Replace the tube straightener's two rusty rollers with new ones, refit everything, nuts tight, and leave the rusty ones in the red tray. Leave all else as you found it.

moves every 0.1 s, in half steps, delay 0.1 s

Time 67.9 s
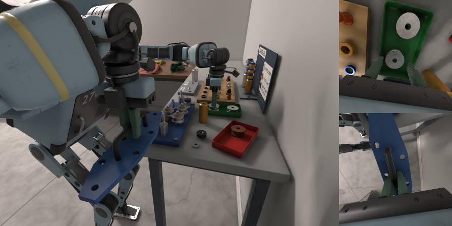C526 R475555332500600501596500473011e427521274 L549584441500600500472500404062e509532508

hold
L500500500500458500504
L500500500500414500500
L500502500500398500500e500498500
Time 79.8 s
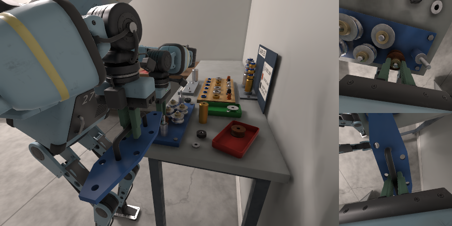C526 R475555332500600501596500473011e427521274 L487580398500600500471500404025e517533470

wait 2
L498480500
L500458500
L504440496
L512438490
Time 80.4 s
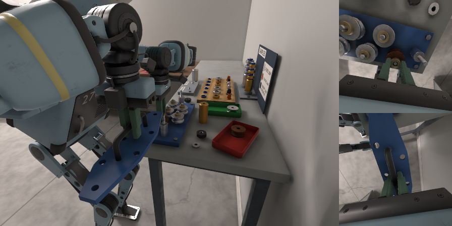C526 R475555332500600501596500473011e427521274 L487574398500600500471500404025e517529469

L533480475
L551534461
L555576458
L549592463
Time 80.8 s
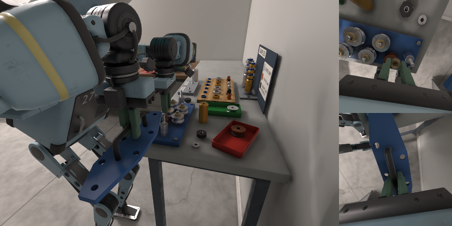C526 R475555332500600501596500473011e427521274 L496574392499600500471500404025e516531465

L529580477
L510554492
L502526500
hold
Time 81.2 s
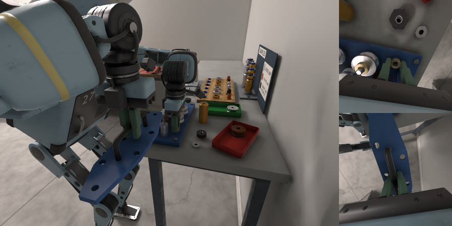C526 R475555332500600501596500473011e427521274 L501589388500600500471500404025e516538464

hold
L500502500500500498510
hold
hold
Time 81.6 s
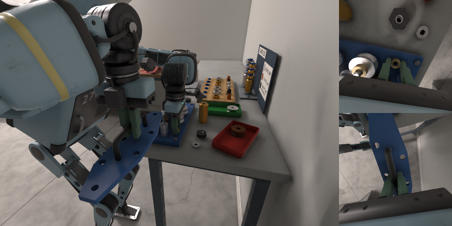C526 R475555332500600501596500473011e427521274 L501589387500600500471500404034e516538464

hold
L498496502
L498478502
L498452502500498500529
L494416506
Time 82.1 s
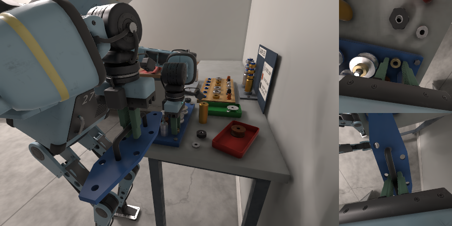C526 R475555332500600501596500473011e427521274 L501586388501600500471500404035e516535464

L484390512e504436500
L463396527e504422514
L445430542e501430524
L443502546e501480526
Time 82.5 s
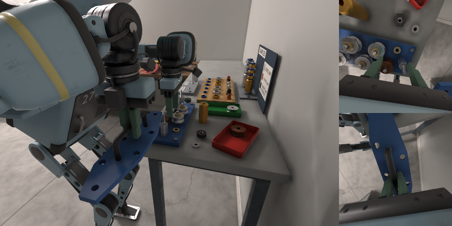C526 R475555331500600501596500473011e427521274 L495565392501600500472500404064e517520466

L453566539
L473594523
L490590508
L498568502
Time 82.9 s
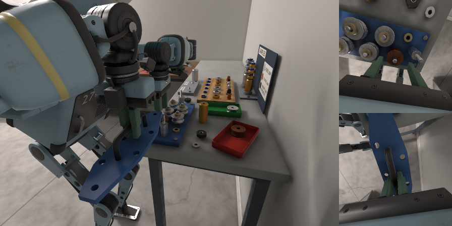C526 R475555332500600501596500473011e427521274 L487578398501600500472500404064e517529470

L498544500500502500478
L500522500
L500506500500500500500
hold
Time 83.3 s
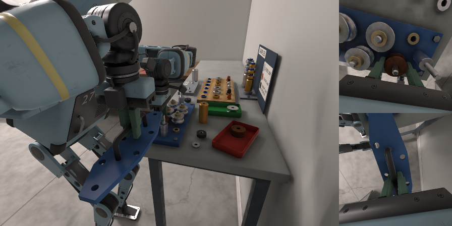C526 R475555332500600501596500473011e427521274 L487586398501600500471500404052e517533470

hold
hold
L500482500
L500458500
L500430500
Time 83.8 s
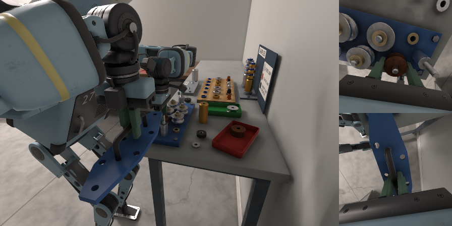C526 R475555332500600501596500473011e427521274 L487582398500600500472500404052e517531470

L502416498
L526424489
L559446476500498500500
L591474463500496500500e498480488
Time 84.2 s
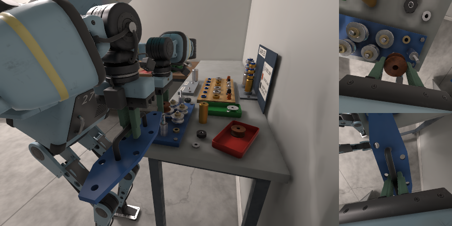C526 R475555332500600501596500473011e427521274 L494568396500600500472500404052e517523469

L615494455498494500500e499494482
L625508452498494500500e497500468
L625518450500494498500
L621524451
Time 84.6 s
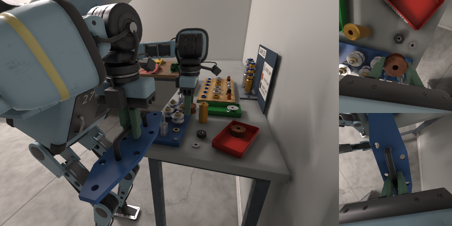C526 R475554332500600500596500473011e427520274 L520569385499600500476500403052e516522462

L615532453500496498500
L601538461498496498500
L583544466498496498500
L569548472
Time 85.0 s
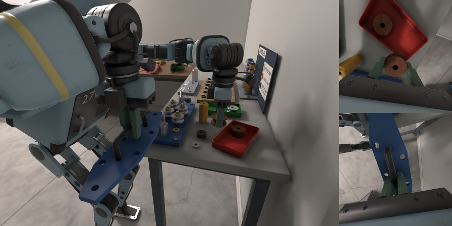C526 R475555331500600501596500473011e427521274 L540576377499600500479500402052e514524451

L543560481500498498500
L520570493
L506560498
L500538500
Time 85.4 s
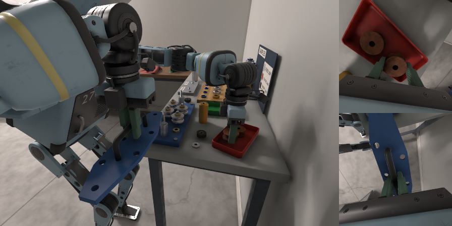C526 R475555332500600501596500473011e427521274 L548591373500600500480500402052e510532441

L498518500
hold
hold
L498502500500500500510
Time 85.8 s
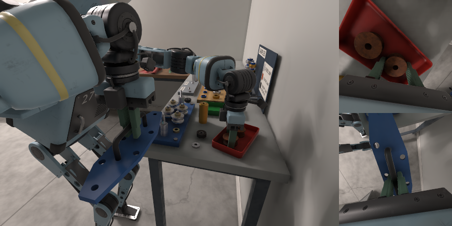C526 R475555332500600501596500473011e427521274 L548593373500600500480500402052e510533440

L498504500
hold
hold
hold
